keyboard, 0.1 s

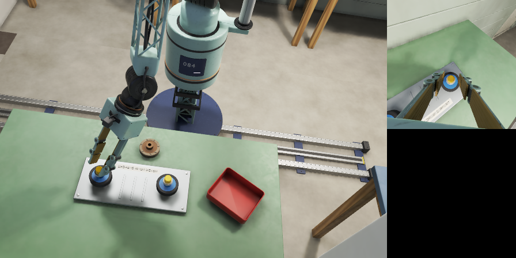R -206 1049 566, -39 84 -37, -68 1 73, 50. Camera 1171, 9 82 57, 99 -11 0

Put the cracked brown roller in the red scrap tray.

> d14 r2 w13 q1
